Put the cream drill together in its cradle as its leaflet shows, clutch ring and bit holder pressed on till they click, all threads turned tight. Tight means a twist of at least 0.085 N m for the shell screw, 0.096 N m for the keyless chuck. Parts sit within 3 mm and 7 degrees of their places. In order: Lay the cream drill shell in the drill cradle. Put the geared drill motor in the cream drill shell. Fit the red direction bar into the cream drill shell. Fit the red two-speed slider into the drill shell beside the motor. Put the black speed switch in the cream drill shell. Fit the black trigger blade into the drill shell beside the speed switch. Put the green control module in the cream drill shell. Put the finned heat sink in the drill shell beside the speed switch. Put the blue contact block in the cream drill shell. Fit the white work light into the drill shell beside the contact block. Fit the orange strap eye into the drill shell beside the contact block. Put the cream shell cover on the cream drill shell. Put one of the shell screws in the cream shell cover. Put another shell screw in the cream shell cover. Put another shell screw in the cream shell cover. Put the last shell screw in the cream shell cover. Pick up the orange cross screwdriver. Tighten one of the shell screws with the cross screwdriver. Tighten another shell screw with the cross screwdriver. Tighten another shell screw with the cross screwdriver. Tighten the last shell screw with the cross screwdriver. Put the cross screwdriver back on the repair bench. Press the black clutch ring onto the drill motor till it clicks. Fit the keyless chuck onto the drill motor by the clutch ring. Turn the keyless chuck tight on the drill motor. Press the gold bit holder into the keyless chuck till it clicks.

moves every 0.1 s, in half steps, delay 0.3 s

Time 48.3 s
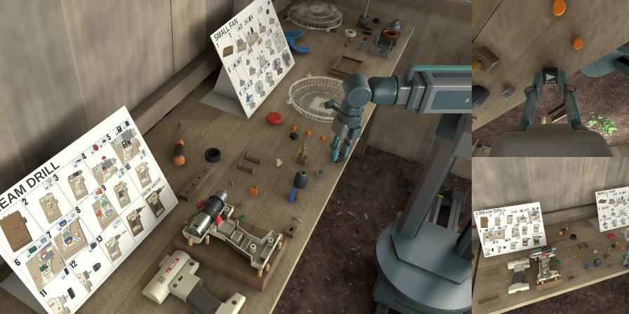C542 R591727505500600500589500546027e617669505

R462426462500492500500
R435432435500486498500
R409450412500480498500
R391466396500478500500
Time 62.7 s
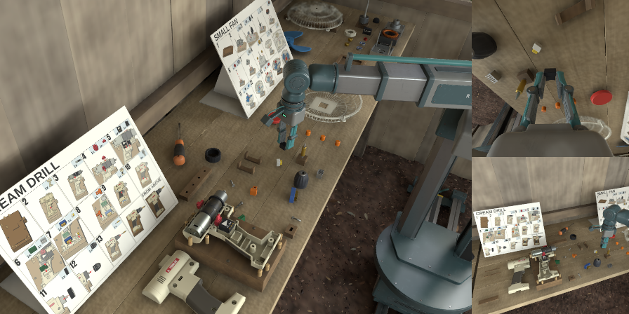C542 R549719505501600501433500574021e575663508

R427470350500480500500
R427470350500480500500
R427468350500480500500
R427468350498480500500
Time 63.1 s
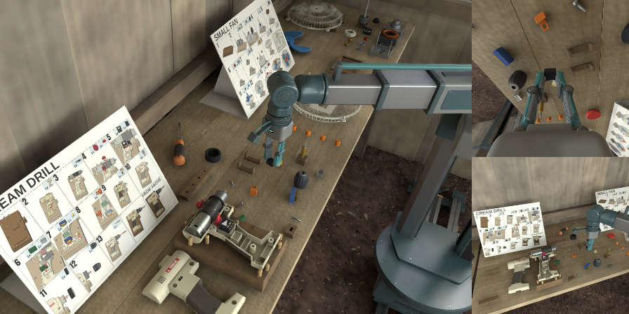C542 R537714481500600500425500567021e563659487

R427468350498480500500
R426470352498480500500
R427474356500480500500
R432480365500482500500
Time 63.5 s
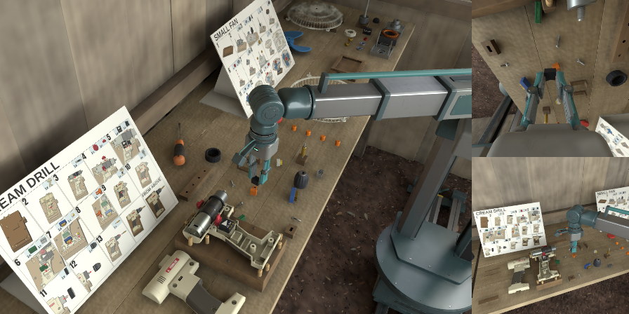C542 R525709457500600501418500558021e551654466

R449492393500486502500
R465504426498490502500
R483508462
hold
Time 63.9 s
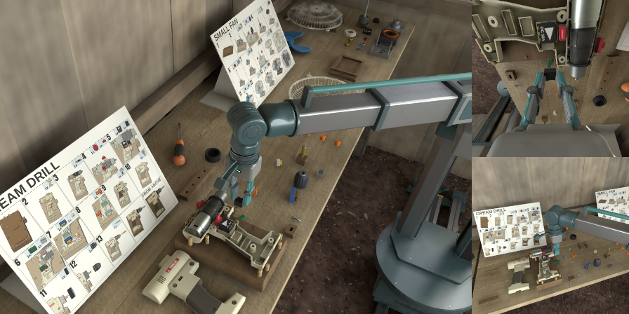C542 R514705435501600501413500549021e538650445

hold
hold
hold
hold
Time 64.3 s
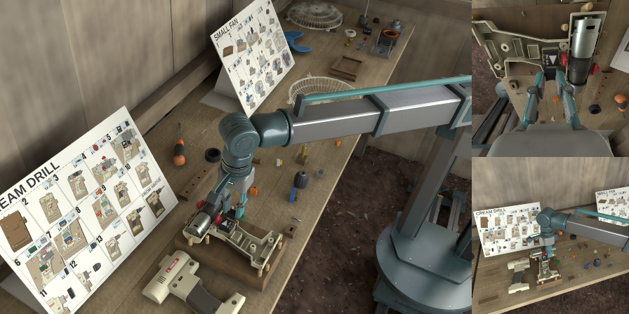C542 R510706428500600500411500546021e534651437

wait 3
R500502500
R500506502500502500500
R500512502
R500518502
R500522500500502498500
R500524500
R500520500
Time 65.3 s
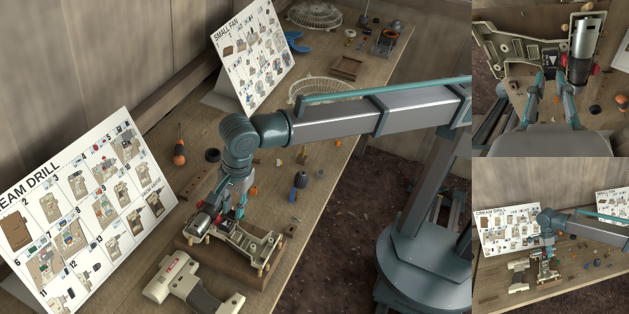C542 R510707428500600500411500547021e534651437

R500514500
hold
hold
hold
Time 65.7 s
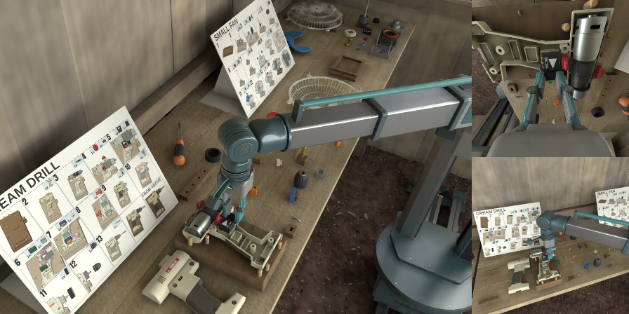C542 R510710428501600500412501547021e533654437

R500502500500500500510
R500502500500500500506
hold
hold
hold
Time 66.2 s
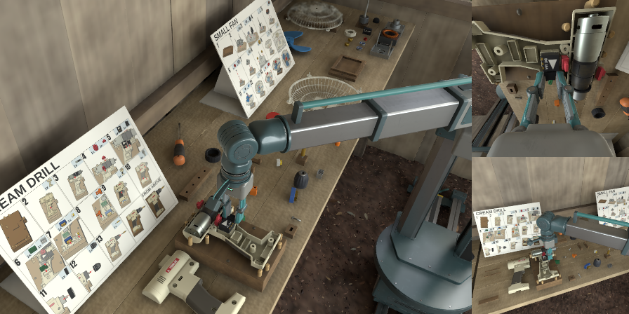C542 R510711428501600500412501547021e533655437

hold
R498494500
R500486500
R500468500
R503454505500504500494
R511452518500514500500
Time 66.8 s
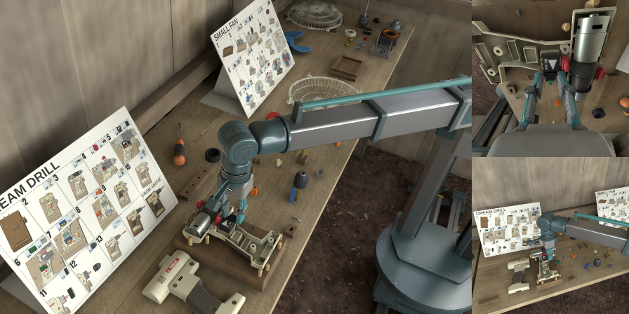C542 R510711428501600500412501547027e533655437

R522468537500526500500
R536502556500540500500
R542538567500548500500
R536566558500542500500
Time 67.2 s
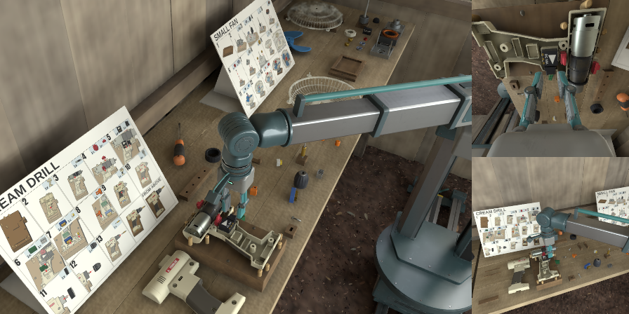C542 R511705429501600500413501549027e534650437

R525576539500530500500
R513562519
R505542507
hold
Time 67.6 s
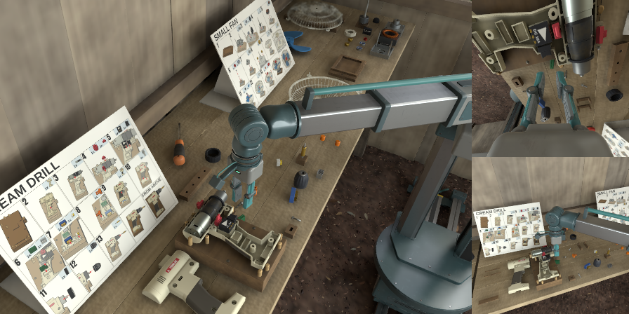C542 R516708438501600500426501568021e540653446

R500510502
hold
hold
hold
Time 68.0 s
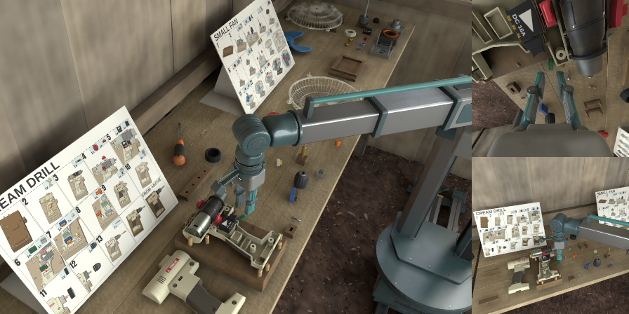C542 R518716440500600500431501572021e541660448

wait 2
R500510500
R500520500502500500500
R500536500
R500544500
R500548500
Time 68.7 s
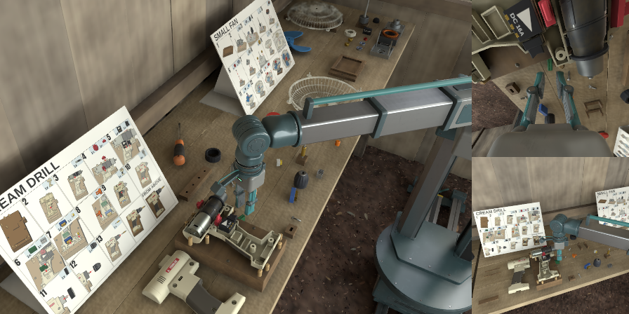C542 R518717440500600500431501572021e541661448

R500546500
R500534500
R500522500
hold
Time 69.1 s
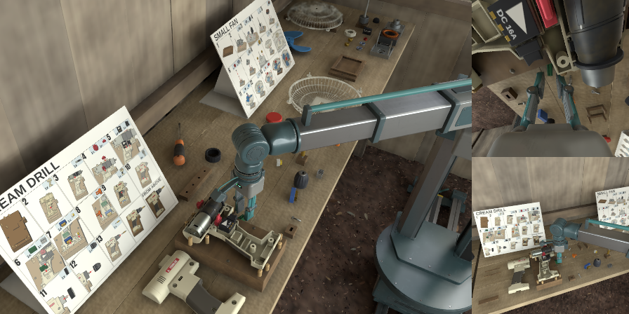C542 R518723440500600501431500572021e541666448

hold
hold
R502500500500500500479
hold
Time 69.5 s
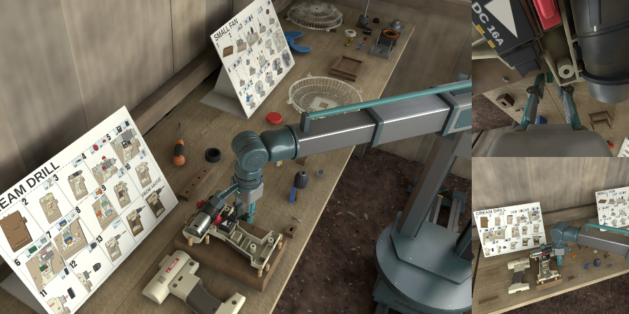C542 R518728440500600501431500572021e541670448

hold
R500500498
hold
hold
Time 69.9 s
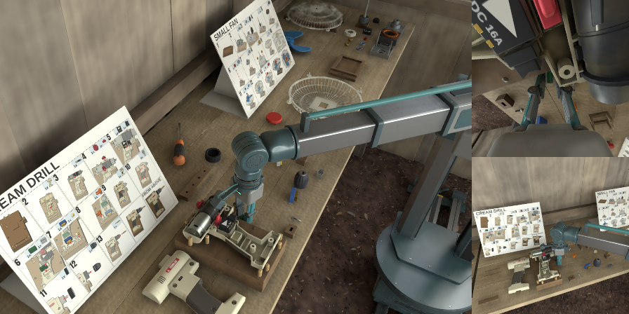C542 R518728440500600501431500572014e542670448

hold
hold
R500498500
R502496500
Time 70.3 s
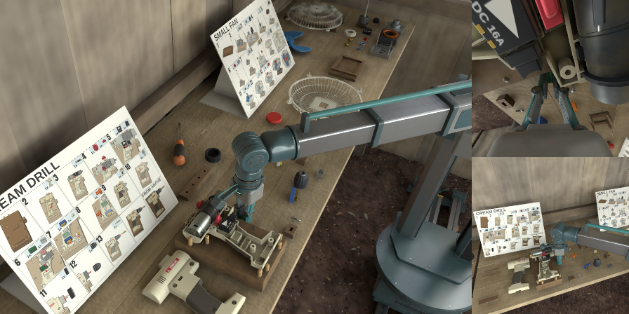C542 R518728440500600501431500572009e542670448

R512492502
R522492502
R530496502
R528502501
R520506500
R510508500
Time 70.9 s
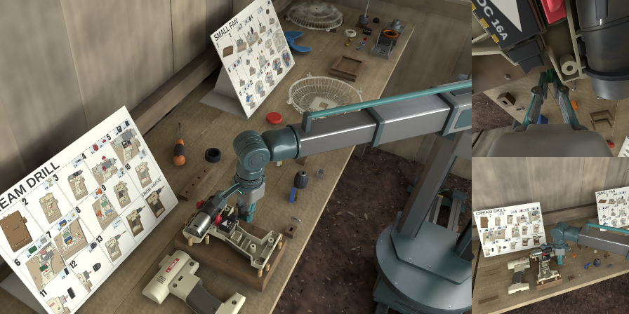C542 R519727440500600501431500572009e543669448

hold
hold
hold
hold
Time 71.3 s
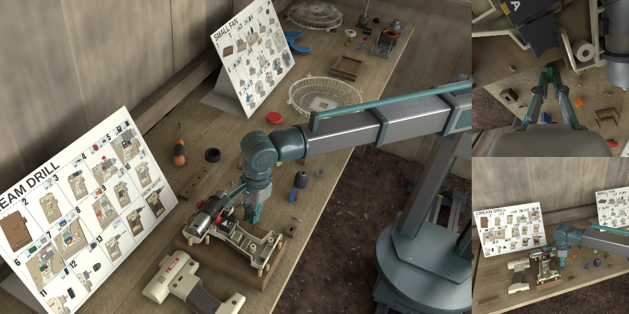C542 R523728441500600501431500572009e547670448

R500500500500500500513
hold
hold
hold
hold
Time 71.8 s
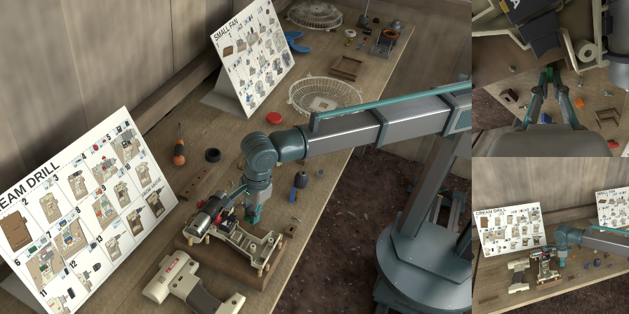C542 R523728440500600501431500572009e547670448

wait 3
R495496495
R490490490500500500503
R486486487
R487486485
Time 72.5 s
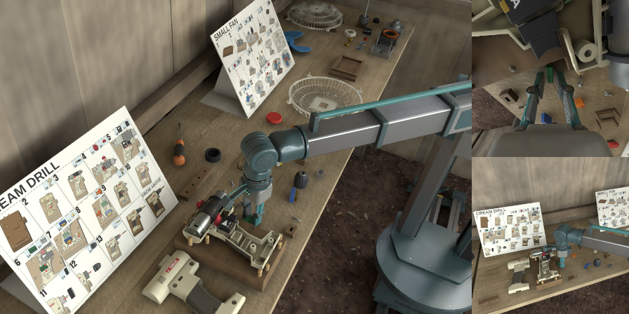C542 R523728440500600501431500572022e547670448

R490490490
hold
hold
R500498500500500500475
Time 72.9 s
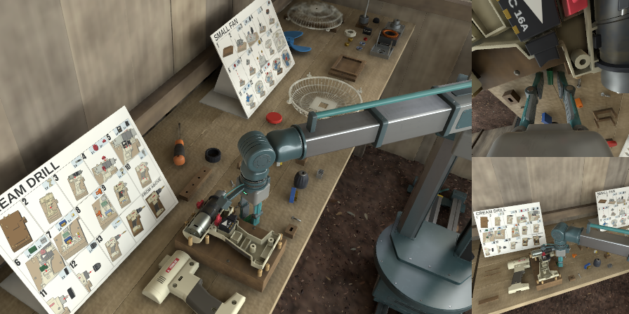C542 R521726439500600501431500572025e545669447

hold
hold
R500500500
hold
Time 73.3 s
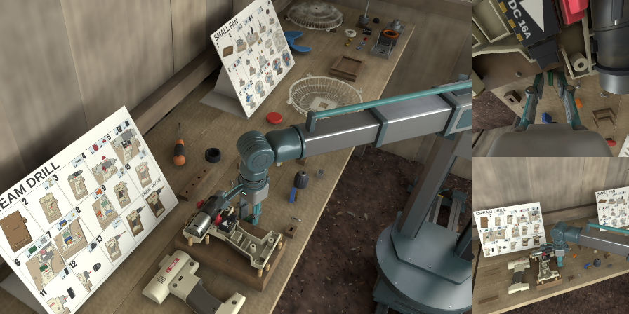C542 R521726438500600501431500572022e544668446

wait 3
R500488500
R500472498
R498434489500496500500
R497400473500490500500
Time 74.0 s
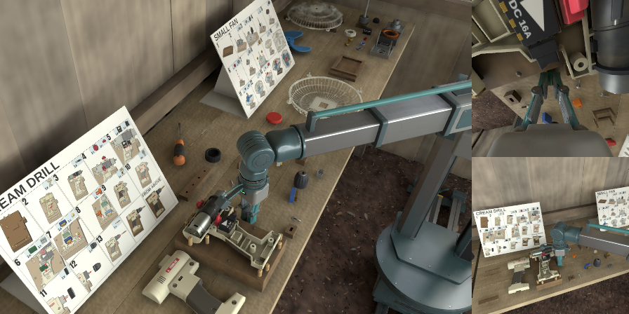C542 R521725438500600501431500572009e544668446

R493378440500478500500
R489378406500468500500
R488418380500460500500
R488466371500456500500
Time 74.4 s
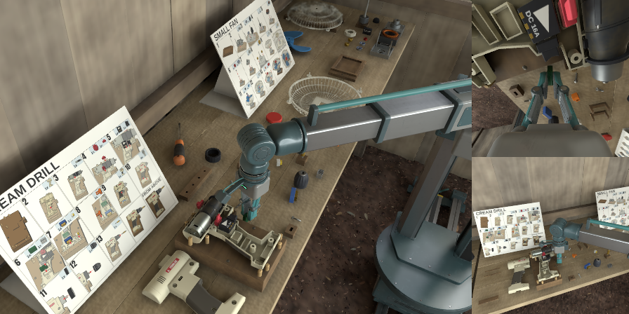C542 R521717437500600501430500571009e544661445

R489506394500464500500
R491522427498474500500
R495520462
hold
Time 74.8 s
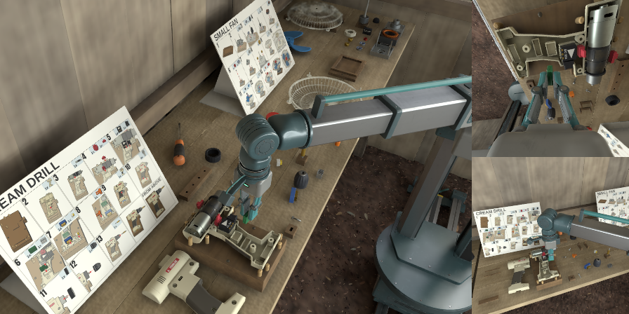C542 R519702423500600501419499559009e542647430

hold
hold
hold
hold
